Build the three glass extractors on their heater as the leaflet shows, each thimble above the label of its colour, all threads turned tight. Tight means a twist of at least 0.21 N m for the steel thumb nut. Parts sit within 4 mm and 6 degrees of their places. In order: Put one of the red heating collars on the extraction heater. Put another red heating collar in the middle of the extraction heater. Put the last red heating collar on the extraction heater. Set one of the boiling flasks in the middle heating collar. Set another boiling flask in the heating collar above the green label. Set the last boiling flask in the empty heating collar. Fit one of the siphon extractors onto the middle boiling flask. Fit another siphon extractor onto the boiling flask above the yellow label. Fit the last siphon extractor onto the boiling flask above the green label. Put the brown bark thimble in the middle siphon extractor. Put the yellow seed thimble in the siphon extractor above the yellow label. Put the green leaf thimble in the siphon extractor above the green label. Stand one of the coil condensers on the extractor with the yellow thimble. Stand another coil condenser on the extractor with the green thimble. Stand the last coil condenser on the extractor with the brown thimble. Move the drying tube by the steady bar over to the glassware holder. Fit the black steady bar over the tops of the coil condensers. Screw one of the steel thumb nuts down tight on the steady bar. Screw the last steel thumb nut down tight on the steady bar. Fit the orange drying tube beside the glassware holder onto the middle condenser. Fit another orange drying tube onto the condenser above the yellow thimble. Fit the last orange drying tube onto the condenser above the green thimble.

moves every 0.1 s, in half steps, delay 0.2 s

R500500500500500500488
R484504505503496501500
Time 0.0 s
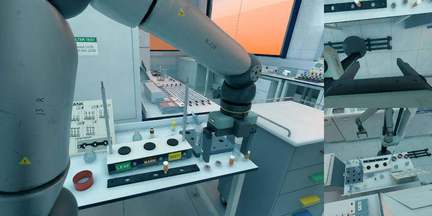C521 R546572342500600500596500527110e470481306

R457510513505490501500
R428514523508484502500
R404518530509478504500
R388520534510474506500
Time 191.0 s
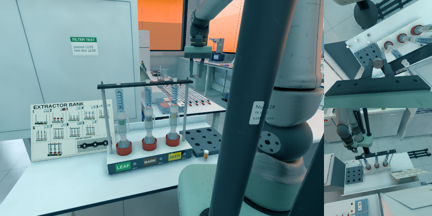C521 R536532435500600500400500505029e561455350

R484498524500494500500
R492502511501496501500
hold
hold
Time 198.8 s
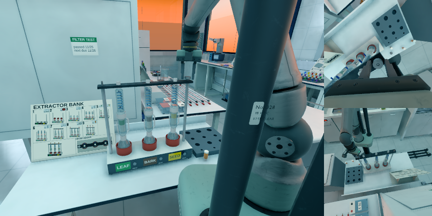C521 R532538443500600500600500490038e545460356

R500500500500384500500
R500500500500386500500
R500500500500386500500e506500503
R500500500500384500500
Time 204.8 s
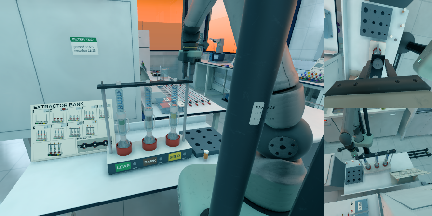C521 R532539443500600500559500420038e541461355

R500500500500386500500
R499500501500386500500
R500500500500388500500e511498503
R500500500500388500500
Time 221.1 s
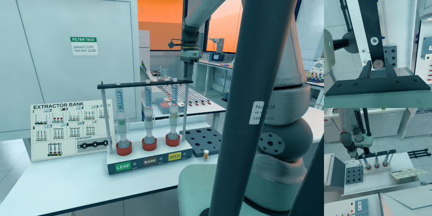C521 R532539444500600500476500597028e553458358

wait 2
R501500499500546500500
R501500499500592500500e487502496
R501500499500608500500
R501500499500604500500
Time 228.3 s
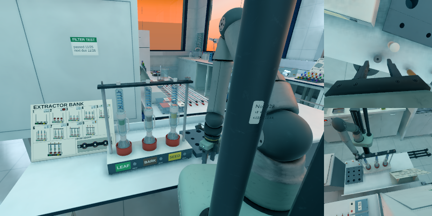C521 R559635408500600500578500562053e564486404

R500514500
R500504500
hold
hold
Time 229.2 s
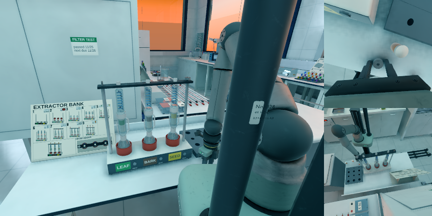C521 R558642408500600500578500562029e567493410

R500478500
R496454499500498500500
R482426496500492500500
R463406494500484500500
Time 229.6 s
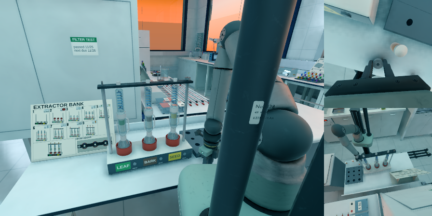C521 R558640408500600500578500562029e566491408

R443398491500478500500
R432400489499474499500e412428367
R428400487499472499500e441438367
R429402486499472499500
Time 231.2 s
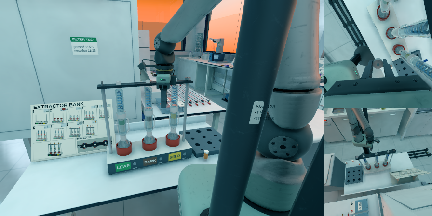C521 R499553402500600500500500600029e555455343

R404426514499446501500
R394438515501440501500e429522523
R387454517501438501500
R383466515500434500500
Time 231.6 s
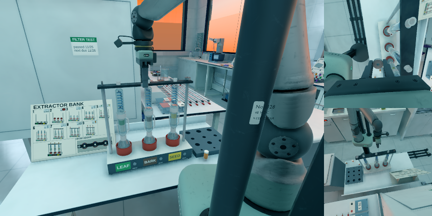C521 R479535405500600500462500593029e543458347

R385480518500434500500
R390492517501436501500
R404502514500444503500
R425508513499456501500
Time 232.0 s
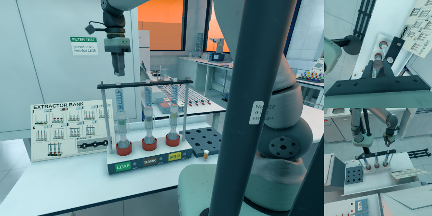C521 R454527408501600500422501563029e524468356

R450512510500472500500
R473514504501486501500
R490510501501494501500
hold
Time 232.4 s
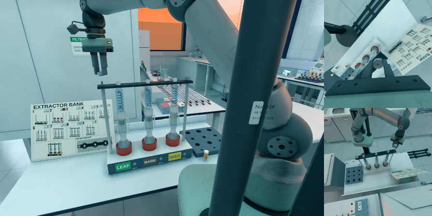C521 R440529410501600500408501539029e516476361

hold
hold
hold
R500500503
R500502506
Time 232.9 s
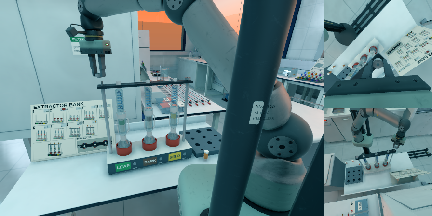C521 R439530410500600500407500537029e515476362

R501504507
R503504508
R503504508
R501504510
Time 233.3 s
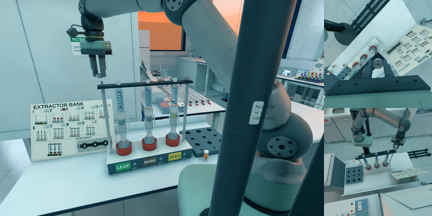C521 R439531412500600500407500537029e515477362

R501506507
R500508503
R500508500
R500508500
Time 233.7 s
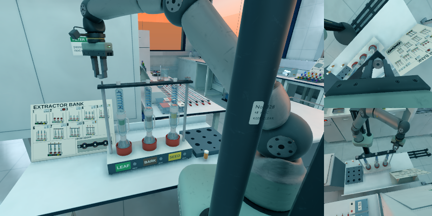C521 R439532413500600500407500537029e515477363

R500508500
R500510500
R500510500e496500493
R500508500
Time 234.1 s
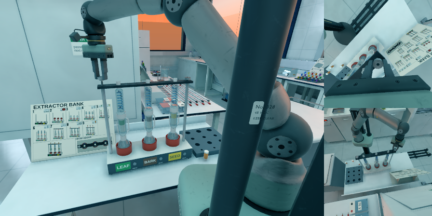C521 R439534413500600500407500537029e515477363

R501510499
R500512500
R500508500
R500508500
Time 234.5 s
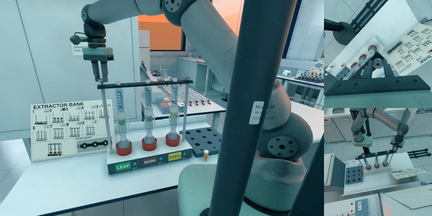C521 R439537413500600500407500537029e514477362

R500506500
hold
hold
R499502501499548501500
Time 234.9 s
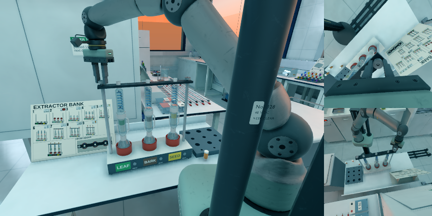C521 R439538413500600500407500537028e514477362

R499502501499596501500
R499502501500610500500
R499502501500612500500
R499502501500614500500e483506480
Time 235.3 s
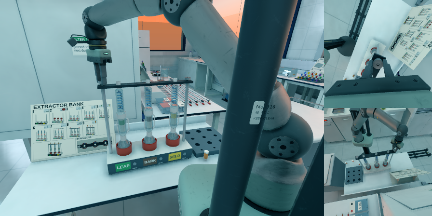C521 R439538413499600500433500574028e513477361

R499502501499612499500
R499502501499612499500
R500502500500612500500
R500502500501612499500
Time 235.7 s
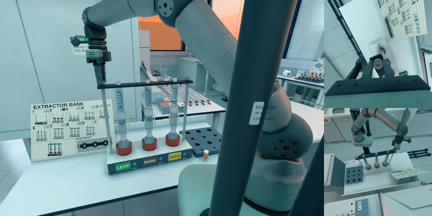C521 R439538413500600499513501599028e511478358

R500502500500612500500
R500502500500612500500e483508480
R500502500500612500500
R500502500500612500500
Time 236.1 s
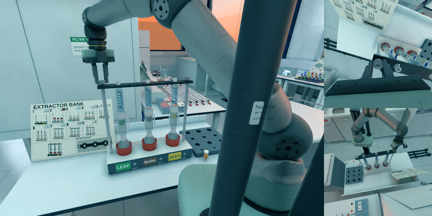C521 R439538414499600500584500555027e508479355

R500502500500612500500
R500502500500612500500
R499502499500612500500e482514484
R499502499500612500500
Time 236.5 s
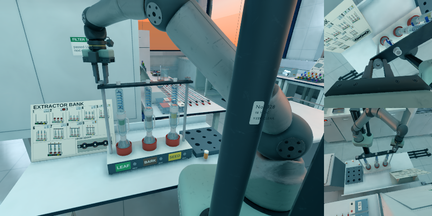C521 R439538414500600500596500472027e505481351

R499502499500612500500
R499502499499612501500
R499502499499610501500e482516484
R497502500500610500500
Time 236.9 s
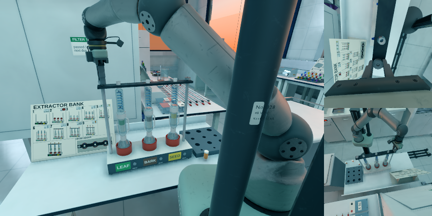C521 R440538413500600500541500409027e502484348

R497502500500604500500
R497502500500564500500
R497502500500522500500
hold
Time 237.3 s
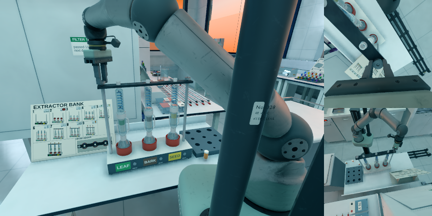C521 R440538413500600500466500406027e498487345

hold
R500500500500500500500
hold
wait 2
R499500501500452500511
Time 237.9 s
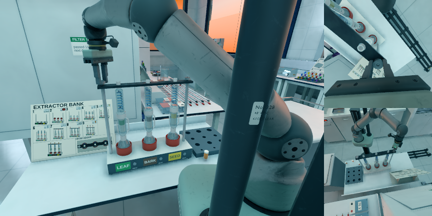C521 R440538413500600500461500408027e498487344

R499502501500406500500
R499502501500390500500
R500500500500390500500
R500498500500390500500e511490511
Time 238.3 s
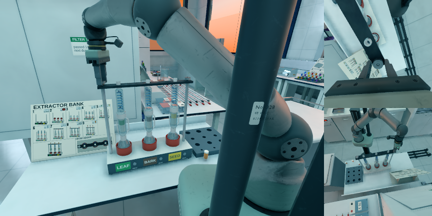C521 R439538413500600500506500400038e500486346

R499500501500392500500
R499500501500392500500
R501500501500390500500
R500500500500390500500
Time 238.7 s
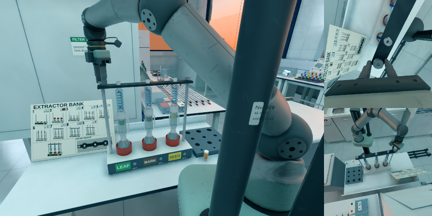C521 R439538414500600500584500446038e504482350

R499500499500392500500e511494511
R500500500500392500500
R499500499500390500500
R500500500500392500500
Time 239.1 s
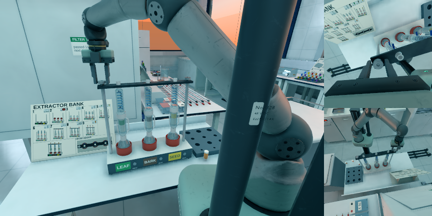C521 R439538413500600500599500517038e506481352

R500500500500392500500
R500500500500390500500e508494511
R500500500500392500500
R499500499500392500500
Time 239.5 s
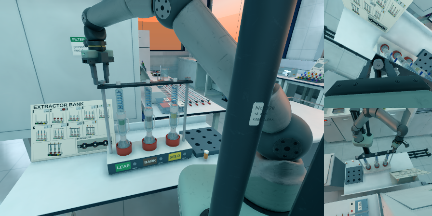C521 R439538413500600500553500585038e509479356

R501500501500392500500
R501500501500390500500
R500500500500390500500
R500500500500390500500e508498508
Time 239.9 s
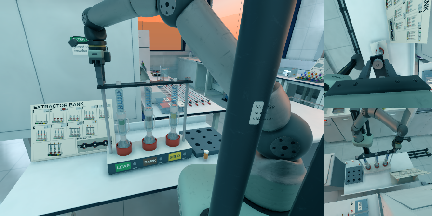C521 R439538413500600500473500596038e511478359

R500500500501392501500
R499500499501392501500
R501500501500390500500
R500500500500390500500
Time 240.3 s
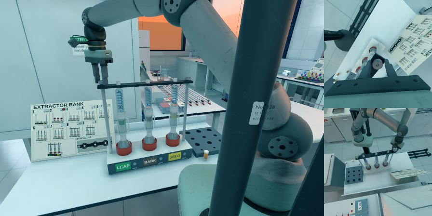C521 R439538413500600500410500544038e514478362

R499500499500392500500
R500500500500392500500e507500510
R500500500500398500500
R500500500500438500500
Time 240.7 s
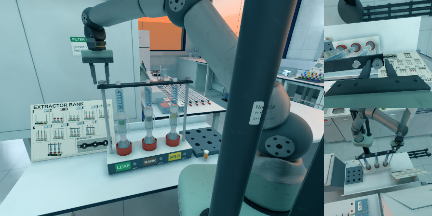C521 R439538413500600500407500463038e516477366

R500500500500478500500
hold
hold
R500500500500550500462
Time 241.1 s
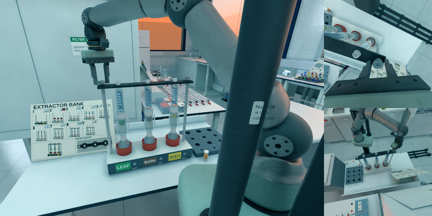C521 R439538413500600500429500430038e517477367

R500500500500600500500
R499500499500614500500
R499500499500614500500
R499500499500614500500e487500479
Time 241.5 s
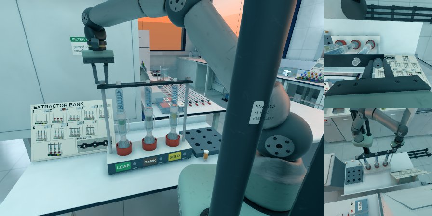C521 R439538414500600500404500472028e516477366

R499500499500616500500
R497500497500614500500
R497500497500614500500
R496500499500614500500
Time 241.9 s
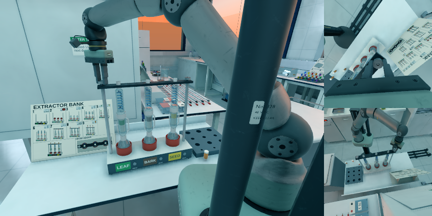C521 R440538414500600500423500564027e513477362

R496500499500614500500e486506480
R496500499500616500500
R496500499500614500500
R494500500500614500500
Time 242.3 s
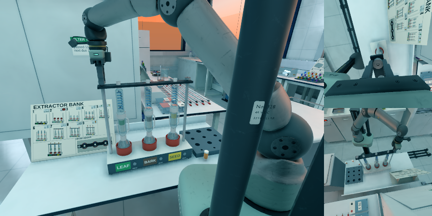C521 R440538413500600500490500599027e511478359

R496500501500616500500
R496500501501614501500e483508480
R496500501501614501500
R496500501500614500500
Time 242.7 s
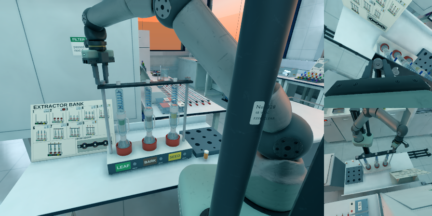C521 R440538413500600499570500571027e509479356

R497500503500614500500
R497500503501614501500
R497500503501616499500e483514483
R499500501500616500500
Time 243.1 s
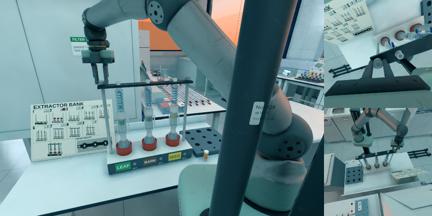C521 R439539413500600499600500492027e506481352

R499500501500614500500
R500500503501614499500e480516483
R500500503501616499500
R500500500500616500500
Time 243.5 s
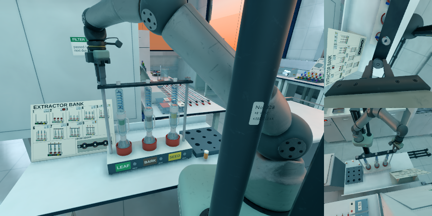C521 R439539413500600499557500418027e503483349

R500500500500614500500
R500500500500614500500
R500500500500606500500e482518487
R500500500500566500500
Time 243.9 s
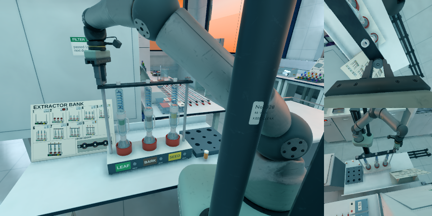C521 R439539413500600500473500404027e499486346

R500500500500522500500
hold
hold
R500500500500452500511
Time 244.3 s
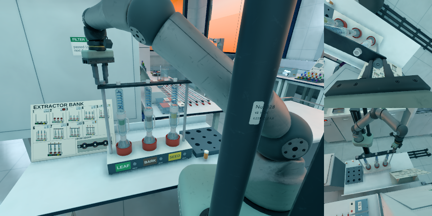C521 R439539413500600500437500422027e497489344

R500500500500402500500
R500500500500386500500
R500500500500386500500
R501500499500386500500e513490510
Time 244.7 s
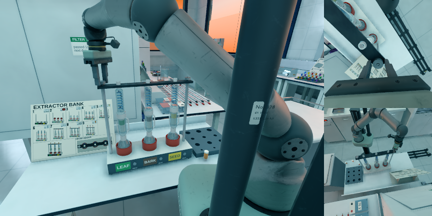C521 R439539413500600500480500402038e498487345

R500498500500386500500
R500500500500386500500
R500500500500386500500
R500500500500386500500
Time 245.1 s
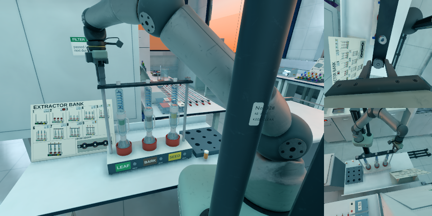C521 R439539413500600500562500422038e502484348

R500500500500386500500e511490511
R500500500500386500500
R500500500500384500500
R500500500500386500500
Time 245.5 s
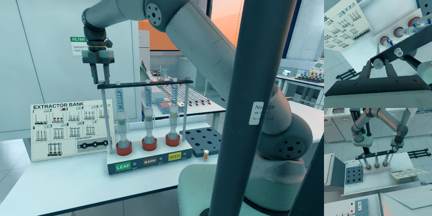C521 R439539413500600500600500498038e505481351

R500500500500386500500
R500500500500386500500e511496511
R500500500500386500500
R500500500500386500500
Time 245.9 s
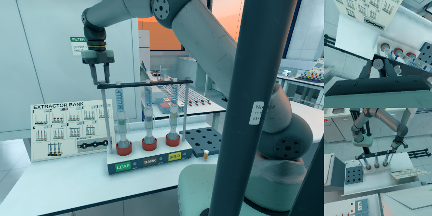C521 R439539413500600500565500576038e508479355

R500498500500386500500
R500500500500386500500
R500500500500386500500e508496511
R500500500500386500500
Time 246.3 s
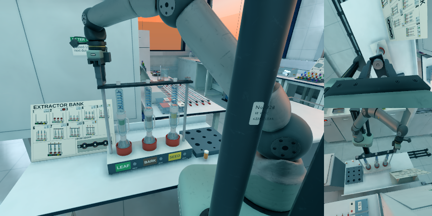C521 R439539413500600500483500599038e511478358

R499500499500386500500
R501500501500386500500
R500500500500386500500
R500500500500386500500
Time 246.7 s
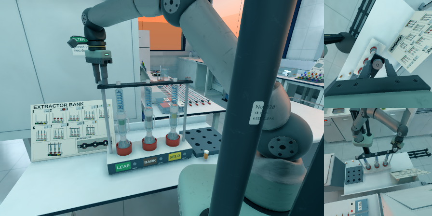C521 R439539413500600500413500550038e513478362

R500500500500386500500e508500511
R500500500500386500500
R499500499500392500500
R500500500499434501500
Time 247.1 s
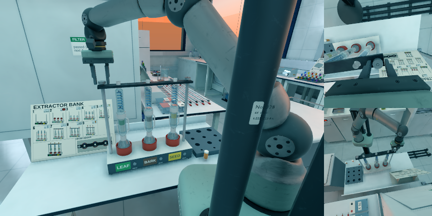C521 R439539413500600500406500465038e516477365

R500500500499478501500
hold
hold
R501500501500550500462
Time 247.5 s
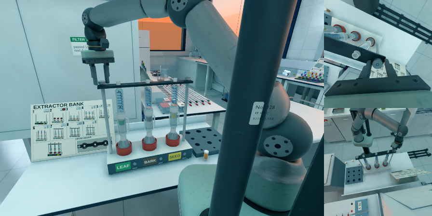C521 R439539413500600500428500431038e517478368

R500500500500598500500
R499500499500614500500e487500479
R499500499500614500500
R499500499500614500500
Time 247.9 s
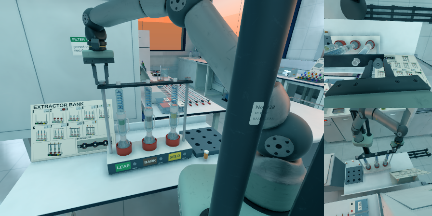C521 R439539414500600500404500472029e517477367

R499500499500614500500
R497500497500614500500
R497500497500614500500e483504480
R496500499500614500500
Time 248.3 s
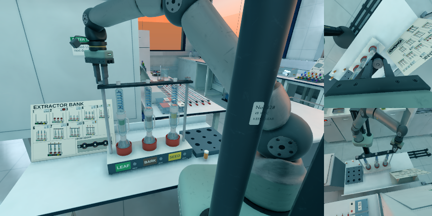C521 R440539414500600500417500556029e514477362

R496500499500614500500
R496500499499614501500
R496500499499614501500
R496500501500614500500e483508483
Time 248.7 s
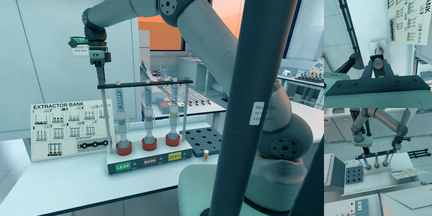C521 R440539413500600500501500600029e511478358

R496498501500614500500
R496498501500614500500
R497498500500616500500
R500500497500614500500e484508479
